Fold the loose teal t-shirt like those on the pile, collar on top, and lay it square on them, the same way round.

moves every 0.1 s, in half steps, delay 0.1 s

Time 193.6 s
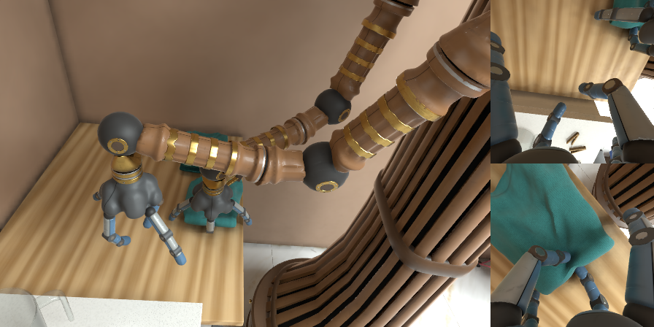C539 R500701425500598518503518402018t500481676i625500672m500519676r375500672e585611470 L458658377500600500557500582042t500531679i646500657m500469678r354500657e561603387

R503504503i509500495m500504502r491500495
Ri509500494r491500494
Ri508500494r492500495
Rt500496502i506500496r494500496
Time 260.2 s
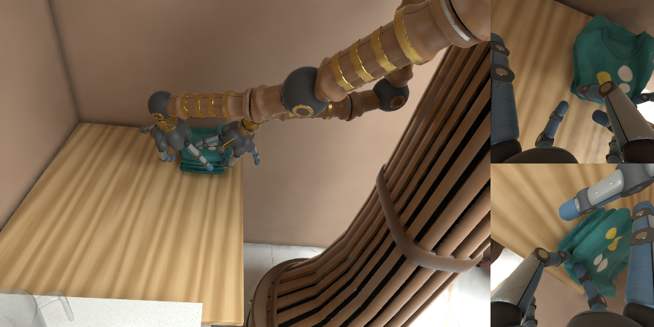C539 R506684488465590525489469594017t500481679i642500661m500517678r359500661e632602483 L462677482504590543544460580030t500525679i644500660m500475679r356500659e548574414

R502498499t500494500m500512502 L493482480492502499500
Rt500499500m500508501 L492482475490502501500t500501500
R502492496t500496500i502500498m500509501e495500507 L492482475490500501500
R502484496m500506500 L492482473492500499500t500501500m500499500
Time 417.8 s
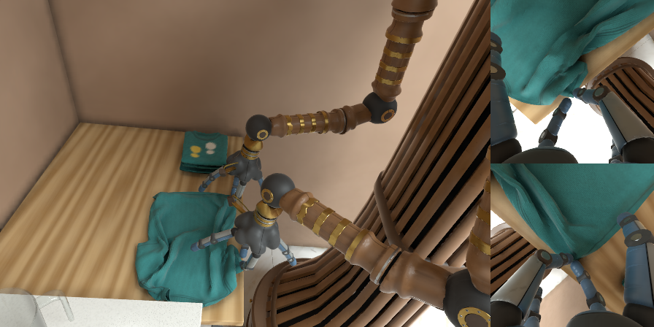C539 R518699454483598492497507600000t500489676i616500677m500508675r384500677e629616488 L527695388483599499496500600011t500515679i645500657m500485679r354500658e612608317

L498498504t500505500m500495500
L498498504t500505500m500495500
L497498503t500501500m500499500
Lt500505500m500494500
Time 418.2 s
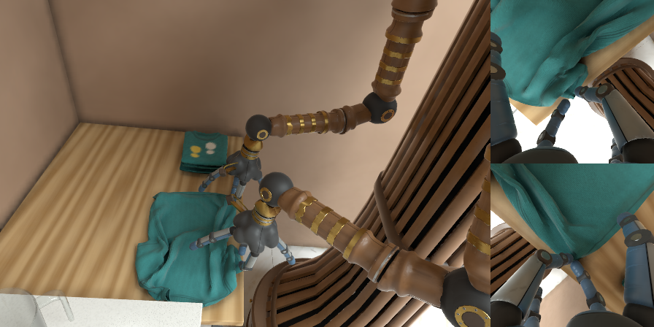C539 R518699454483598492497507600000t500489676i616500677m500508675r384500677e629616488 L526695389483599499496500600021t500521679i645500657m500480679r354500658e611609318

L498500501500502500500t500504500m500497500
L498500501t500505500m500494500
L497500500t500508500m500490500
L497504500t500513500m500485500
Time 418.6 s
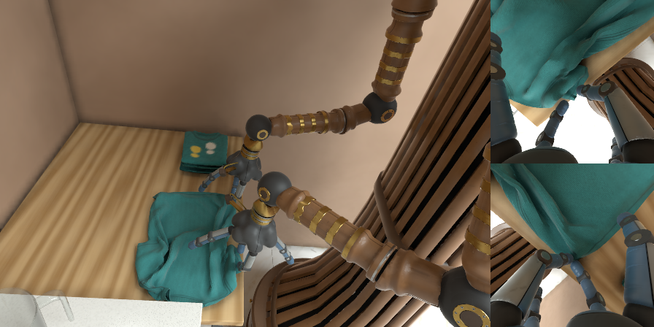C539 R518699454483598492497507600000t500489676i616500677m500508675r384500677e630616488 L525695389483599500497500600031t500526679i645500657m500475679r354500658e611609318

L497508500t500513500m500486500
L498510501
L500510500
L500510500
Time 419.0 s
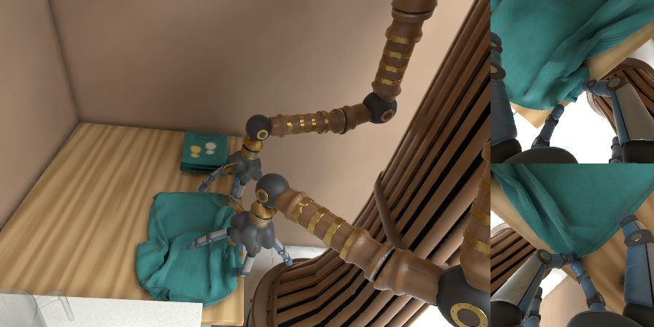C539 R518699454483598492497507600000t500489676i616500677m500508675r384500677e630616488 L524697389483599500497500600059t500540679i645500657m500461679r354500658e611610319

L501512502m500499500e495500497
L501512502
L502512499
L502508499
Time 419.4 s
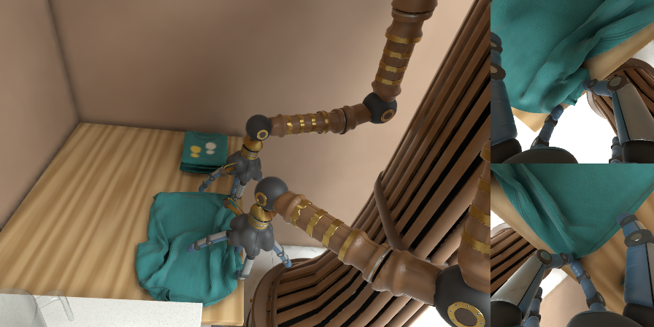C539 R518699454483598492497507600000t500489676i616500677m500508675r384500677e630616488 L524700389483599499497500600061t500540679i645500657m500460679r354500658e610610319

hold
L501500502
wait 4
L503502500t500501500
L501504502
L500504500t500501500
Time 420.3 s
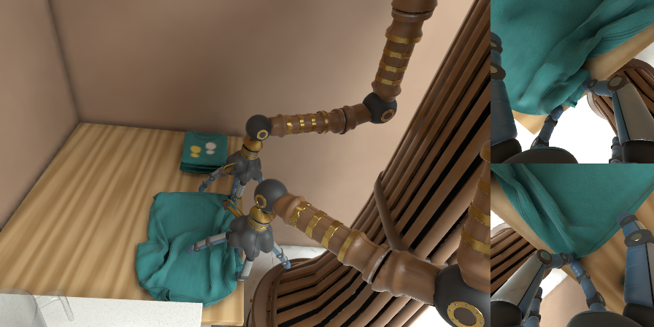C539 R518699454483598492497507600000t500489676i616500677m500508675r384500677e630616488 L524701389483599500497500600061t500540679i645500657m500459678r354500658e610610319

hold
Lm500500501
L500506500
hold
L503504500t500498501m500502501
Lt500497499i499500501m500505499r501500501
Lt500491497i496500504m500513496r505500504
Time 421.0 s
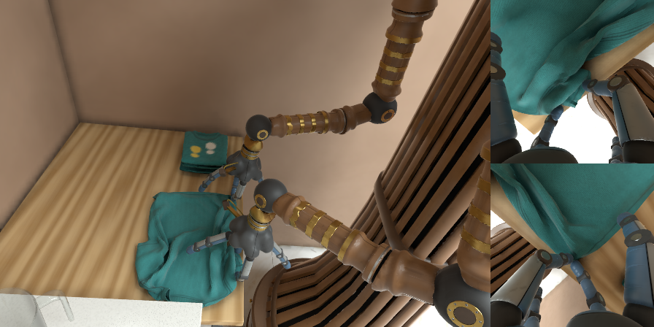C539 R518699454483598492497507600000t500489676i616500677m500508675r384500677e629616487 L524701389483599499497500600059t500539679i645500657m500460679r354500658e610610320

Lt500486495i493500506m500520492r508500506
Li492500506r508500506
Lt500492498i492500506m500511496r508500506
Li492500506m500504499r508500505
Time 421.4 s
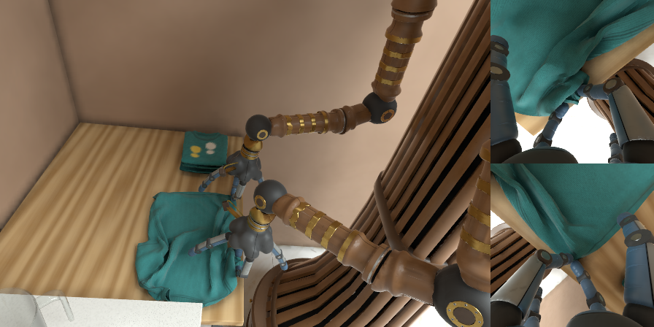C539 R518699454483598492497507600000t500489676i616500677m500508675r384500677e630616488 L524702389483599500497500600026t500525674i637500664m500479671r363500664e610610320

L500500500t500500501i492500505m500499502r508500505
L500502500t500502502i492500505m500495504r508500505
L501504502t500504503i492500505m500494505r506500504
L501504502i493500504m500494504
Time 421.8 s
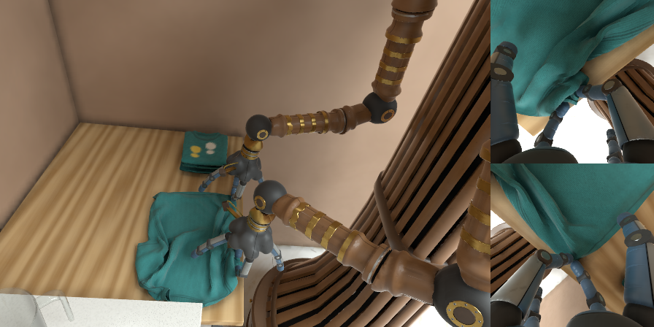C539 R518699454483598492497507600000t500489676i616500677m500508675r384500677e630616488 L524702389483599500497500600027t500524674i628500671m500477675r373500670e610610320

Lt500505503i496500502r503500502
Lt500505503i501500500r500500501
Lt500506504i509500495m500494503r493500496
Lt500507504i522500485r480500486
Lt500502502i516500489m500501501r484500489
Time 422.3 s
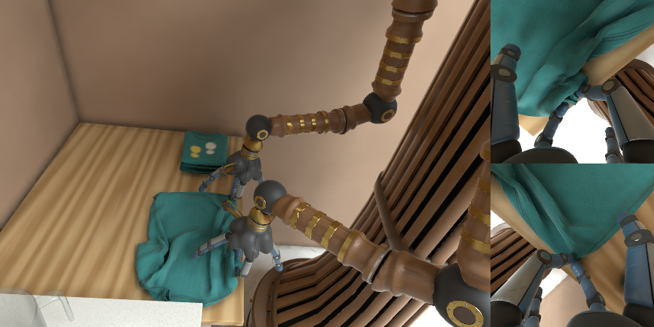C539 R518699454483598492497507600000t500489676i616500677m500508675r384500677e629616487 L524702389483599500497500600028t500524675i629500670m500476675r371500670e610610320

Lt500497499i502500498m500509497r497500498
L502506499498500501500t500495498i494500505m500511495r508500506
L502504499t500494498i492500506m500511495r508500506
L502504499t500495499i492500506m500507497r508500506
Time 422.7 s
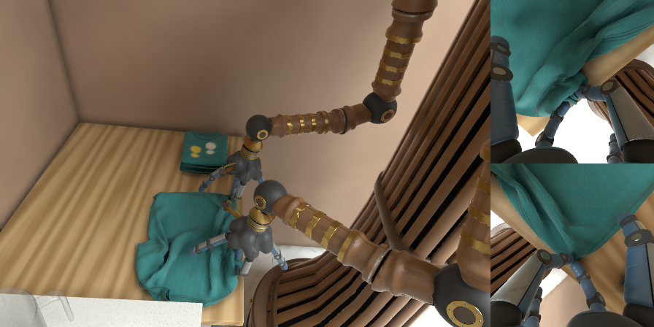C539 R518699454483598492497507600000t500489676i616500677m500508675r384500677e629616487 L524702389482598500497500600016t500520674i637500665m500484672r364500666e610610320

Li493500505r508500505
L502504499i493500505m500502500r508500505
Lt500501502m500499502r508500505
Lt500504503i498500501m500495503r508500504
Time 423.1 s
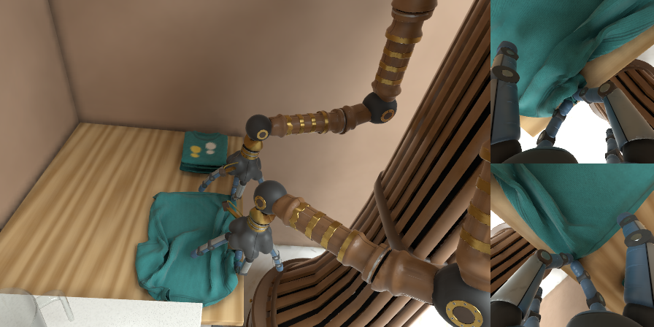C539 R518699454483598492497507600000t500489676i616500677m500508675r384500677e630616488 L523702389482598500497500600007t500516673i629500671m500489671r373500672e610610320

Lt500505504i501500499m500494504
L502506499t500506504i504500497m500494504r502500501
Lt500504503i502500499m500499502r498500499
Lt500502502i498500501m500501500r501500500
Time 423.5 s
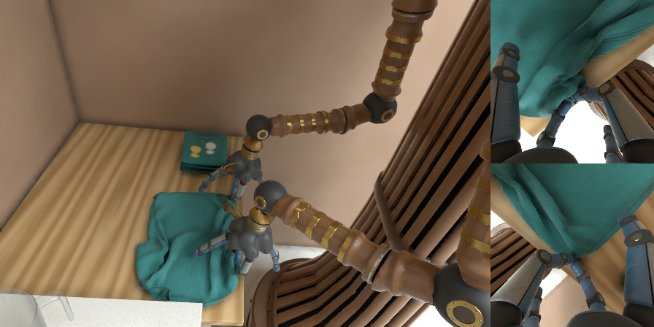C539 R518699454483598492497507600000t500489676i616500677m500508675r384500677e629616488 L524702389482598500497500600011t500516674i630500670m500485674r379500675e610610320

L502506499t500500501i498500501m500504498
Lt500496499i499500500m500509495r503500501
L502504499i497500502r503500501
Lt500497499i495500503
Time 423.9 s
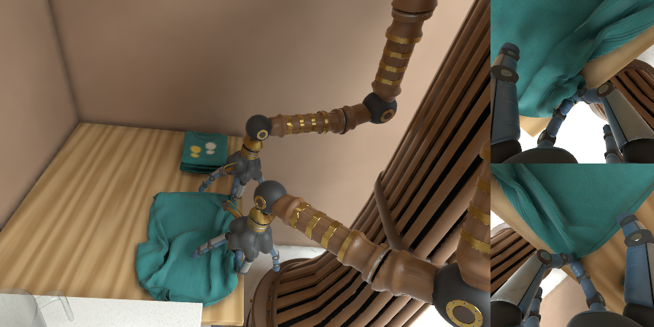C539 R518699454483598492497507600000t500489676i616500677m500508675r384500677e629616487 L523702389482598500497500600003t500513673i628500672m500491671r382500675e610610320

Lm500505498r502500501
hold
L503504497t500498500i498500501r501500501
Lt500497499m500505497r501500501
Li498500501
L500506497m500506497
Lt500497499
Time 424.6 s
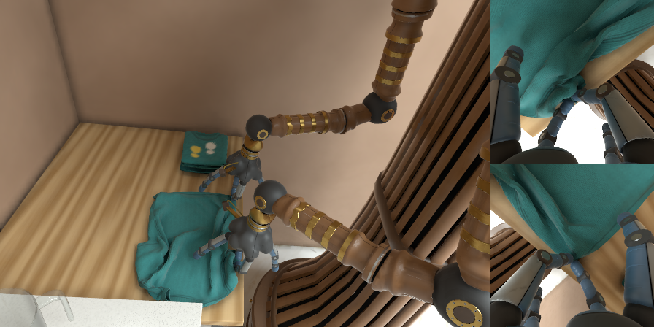C539 R518699454483598492497507600000t500489676i616500677m500508675r384500677e629616488 L523702389482598500497500600002t500513673i621500675m500491672r384500677e610610320

Li499500500
hold
Lt500497499i498500501
Li497500501
L503504497
hold
Lt500496499i498500501
L502506496m500507496
hold
L502506496
Lt500496498m500508496
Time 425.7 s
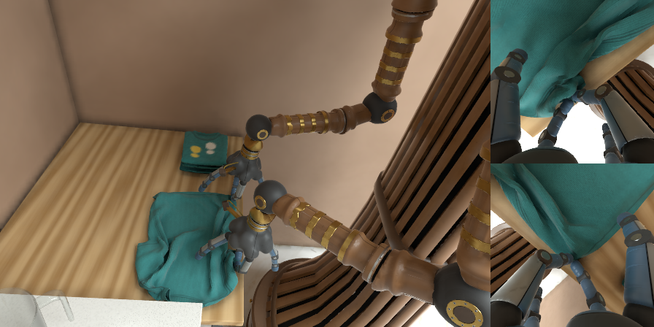C539 R518699454483598492497507600000t500489676i616500677m500508675r384500677e629616488 L523702389482598500497500600001t500512674i616500677m500491673r384500677e610610320

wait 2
L503502497
L503498497
L504496499t500495498m500508495
R503496500 L506492500
L507488499t500498500i499500500m500503499r501500500
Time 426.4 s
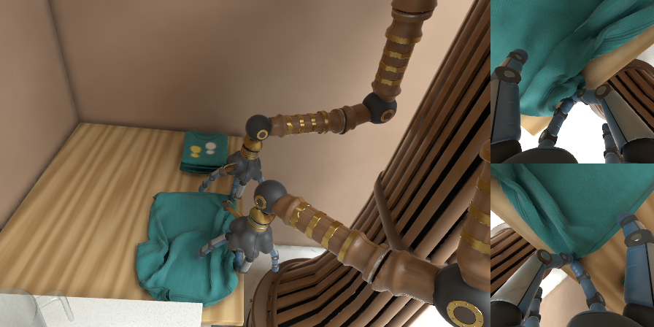C539 R518699454483598492497507600000t500489676i616500677m500508675r384500677e630616488 L524701389482598499497500600001t500512675i616500677m500491673r384500677e611610320

L508486501t500501501m500499501
R501498502 L510488499
R501498502 L510488499i501500499r499500500
R501498502 L513488499m500501500
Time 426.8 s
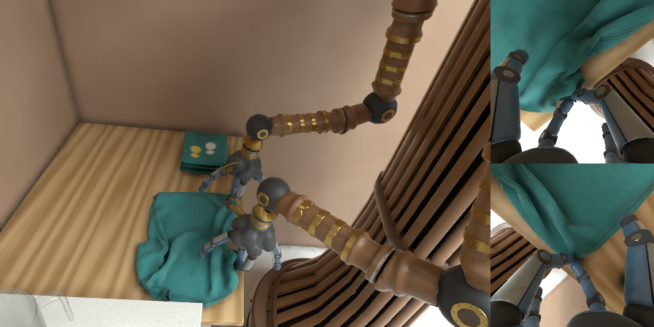C539 R518699454483598492497507600000t500489676i616500677m500508675r384500677e630616488 L525699389482598499497500600004t500514676i614500677m500490675r385500677e612609318

R503498500 L514490498t500499500
R504496502 L517490498i501500500
L520488498
R503496503 L524490497m500502499e505492482
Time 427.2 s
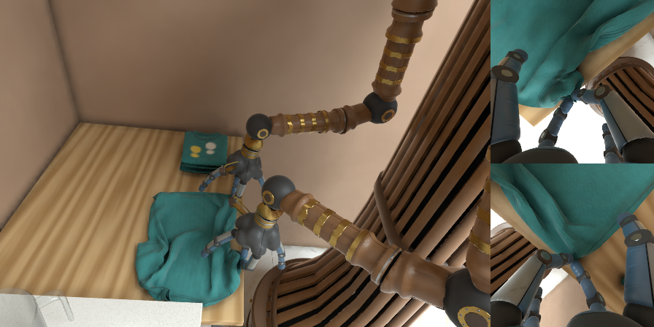C539 R518698454483598492497507600000t500489676i616500677m500508675r384500677e630616488 L528697388482598499497500600004t500513676i616500677m500490675r384500677e613608316

R503496503 L526490496e506490479
R503496503 L526490496
R504498505 L527492498
R504498505 L527494498
